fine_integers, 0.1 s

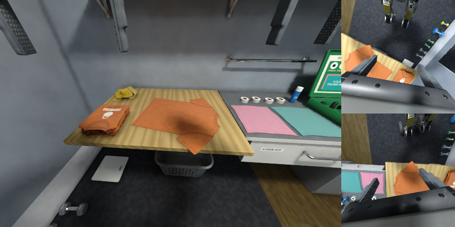R 339 -319 1292, 0 0 -100, 0 100 0, 110. L 335 66 1288, 0 0 -100, 0 100 0, 110. Base. Head -12 34. Camera 127 -19 1300, 81 -17 -56, -21 -98 0
33909,-31930,129168,15,31414,11,11000,33539,6630,128814,32,-31405,11,11000,0,0,0,-2134,5995

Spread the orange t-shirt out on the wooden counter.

33898,-31913,129244,7,31414,2,11000,33513,6627,128898,26,-31411,12,11000,743,1,-127,-2134,5995
